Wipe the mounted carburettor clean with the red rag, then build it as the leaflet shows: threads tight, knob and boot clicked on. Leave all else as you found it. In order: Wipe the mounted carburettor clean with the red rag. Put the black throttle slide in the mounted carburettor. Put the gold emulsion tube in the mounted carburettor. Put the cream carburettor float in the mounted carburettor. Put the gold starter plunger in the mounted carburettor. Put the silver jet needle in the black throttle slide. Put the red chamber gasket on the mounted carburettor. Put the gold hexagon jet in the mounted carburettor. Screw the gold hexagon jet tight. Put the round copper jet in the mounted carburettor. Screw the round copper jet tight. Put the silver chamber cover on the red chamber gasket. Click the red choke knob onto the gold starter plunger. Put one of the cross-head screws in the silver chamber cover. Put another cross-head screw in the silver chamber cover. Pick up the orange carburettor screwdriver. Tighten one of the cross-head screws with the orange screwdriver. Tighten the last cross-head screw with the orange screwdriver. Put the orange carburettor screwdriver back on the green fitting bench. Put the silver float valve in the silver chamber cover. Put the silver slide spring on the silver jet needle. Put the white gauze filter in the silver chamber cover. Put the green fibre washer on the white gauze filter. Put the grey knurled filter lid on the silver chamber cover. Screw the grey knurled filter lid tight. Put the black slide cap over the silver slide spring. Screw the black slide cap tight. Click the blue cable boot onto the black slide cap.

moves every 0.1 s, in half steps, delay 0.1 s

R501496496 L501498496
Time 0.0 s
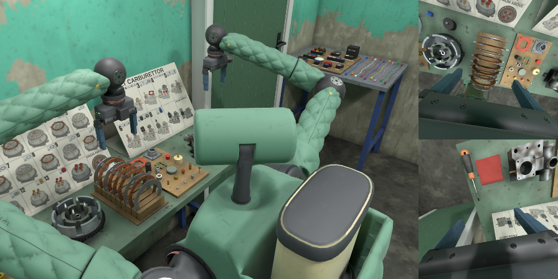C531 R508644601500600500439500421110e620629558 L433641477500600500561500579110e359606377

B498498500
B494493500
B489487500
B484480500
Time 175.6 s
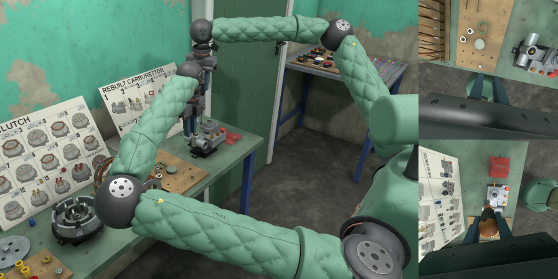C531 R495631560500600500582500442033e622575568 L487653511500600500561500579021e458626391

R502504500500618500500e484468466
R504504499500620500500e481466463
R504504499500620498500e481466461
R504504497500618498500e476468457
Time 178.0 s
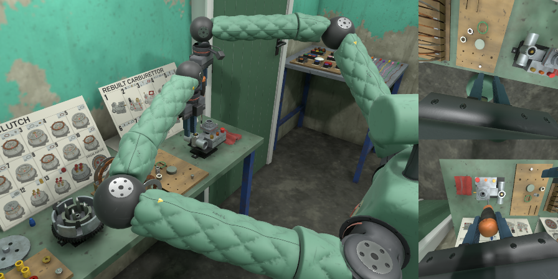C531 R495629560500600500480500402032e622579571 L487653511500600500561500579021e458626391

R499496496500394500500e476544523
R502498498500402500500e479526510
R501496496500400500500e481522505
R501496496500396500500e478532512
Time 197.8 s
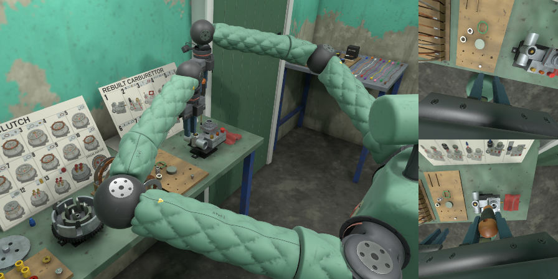C531 R495632560499600500562500578032e617603584 L487653511500600500561500579021e458626391

R502506498500616500500
R501506496500616500500e494482489
R501506496500616500500
R501506496500614500500e492480487
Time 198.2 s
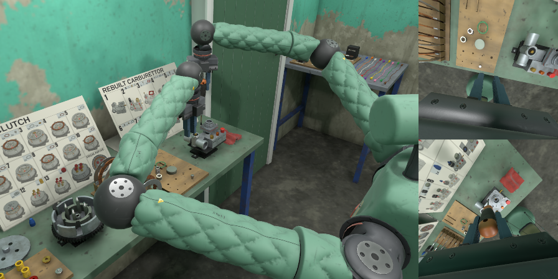C531 R495632560500600501600500504032e619597581 L487653511500600500561500579021e458626391

R500506498498614500500e491478485
R500506498498612500500
R499506496498614500500e491480483
R499506496500614500500
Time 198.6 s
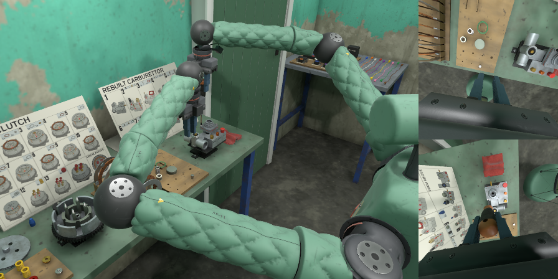C531 R495632560500600500568501427032e620590578 L487653511500600500561500579021e458626391

R501506496500614500500e491476483
R500506498498614500500e491474481
R500506498498614500500
R499506496498616500500e486476476
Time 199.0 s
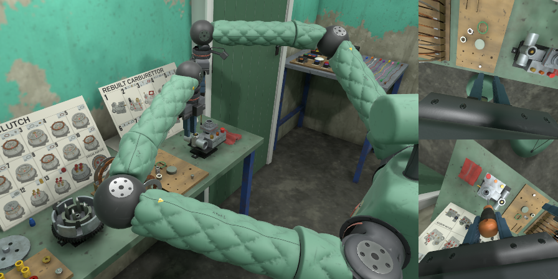C531 R495632559500600500490500400032e621583574 L487653511500600500561500579021e458626391

R499506496498614500500
R500506498498614500500e487474474
R500506498498612500500
R500506498500618502500e485470470
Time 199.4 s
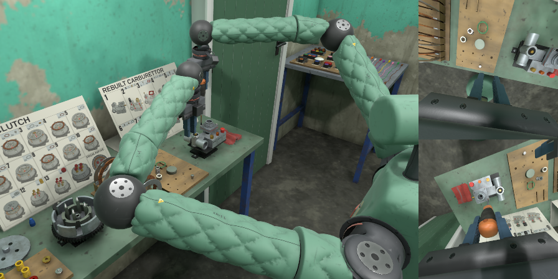C531 R495632559500600500419500442032e622575567 L487653511500600500561500579021e458627391

R500506498500620502500e484466466
R500506500500620502500e483466462
R500504500500612502500
R502496500500566500500
